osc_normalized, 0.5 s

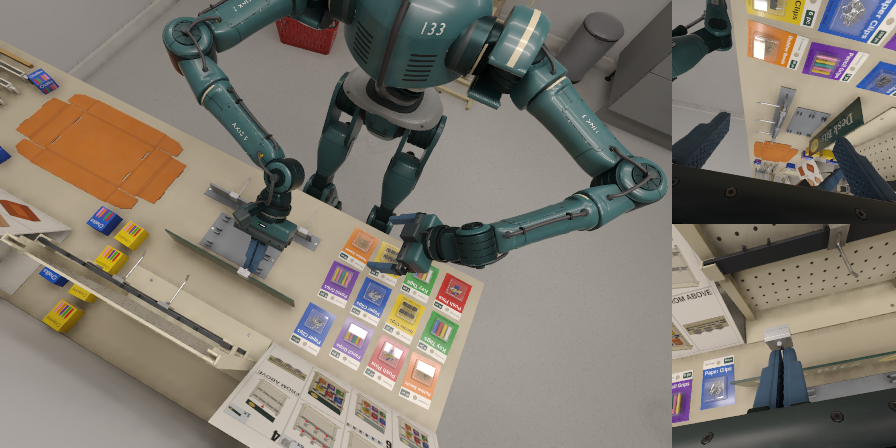R 605 -60 169, 71 0 -71, 0 -100 0, 3. L 428 166 189, 1 -63 -77, 100 1 1, 110. Base. Camera 739 137 878, -39 -11 -91, -46 88 9

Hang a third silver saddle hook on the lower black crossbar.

[0.626, 0.048, 0.212, -0.004, 0.011, -0.003, 1.00, 0.000, 0.000, 0.000, 0.000, 0.000, 0.000, -1.00, 0.000, 0.000, 0.000]
